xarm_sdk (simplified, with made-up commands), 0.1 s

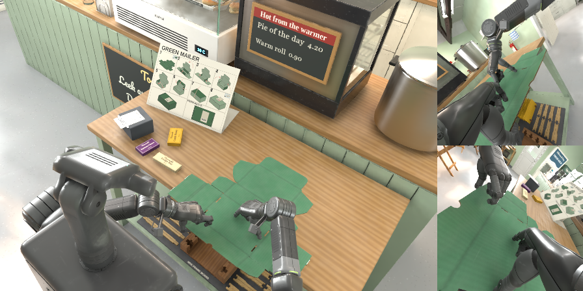R 511 -45 812, 1 0 -100, 15 99 1, 74, tips 15 -14 122, 14 105 124, 7 44 75, -10 40 66, -22 39 60. L 386 74 820, 22 -21 -95, -69 65 -31, 30, tips 17 -15 108, 16 -77 107, 7 -44 75, -10 -40 66, -21 -39 59. Base. Camera -140 -371 1896, 58 42 -70, 62 -78 5
right.set_servo_cartesian([510.8, -44.6, 812.1, 179.7, 0.4, 171.5])
right.set_gripper_position(653)
right.move_thumb(14.6, -14.1, 122.3)
right.move_index(13.9, 105.3, 123.6)
right.move_middle(6.6, 43.9, 74.9)
right.move_ring(-9.8, 40.2, 66.5)
right.move_little(-21.7, 39.5, 59.6)
left.set_servo_cartesian([386.0, 73.8, 820.0, -162.0, -0.2, -133.1])
left.set_gripper_position(269)
left.move_thumb(16.6, -15.0, 107.7)
left.move_index(16.1, -76.9, 107.2)
left.move_middle(6.6, -43.8, 74.6)
left.move_ring(-9.9, -40.3, 66.1)
left.move_little(-21.3, -39.1, 59.4)
base.move(0.0, 0.0, 0.0)

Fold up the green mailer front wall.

right.set_servo_cartesian([509.0, -46.4, 801.5, 179.9, -0.1, 171.5])
right.set_gripper_position(646)
right.move_thumb(14.7, -10.9, 123.4)
right.move_index(15.2, 109.8, 121.9)
right.move_middle(6.4, 43.9, 75.1)
right.move_ring(-9.7, 40.2, 66.6)
right.move_little(-21.5, 39.5, 59.5)
left.set_servo_cartesian([413.0, 75.6, 849.3, -164.9, 0.3, -128.1])
left.set_gripper_position(254)
left.move_thumb(15.7, -16.5, 106.4)
left.move_index(16.0, -77.0, 107.2)
left.move_middle(6.6, -43.8, 74.7)
left.move_ring(-10.2, -40.4, 66.5)
left.move_little(-20.5, -39.3, 59.3)
base.move(0.1, 0.0, 0.0)
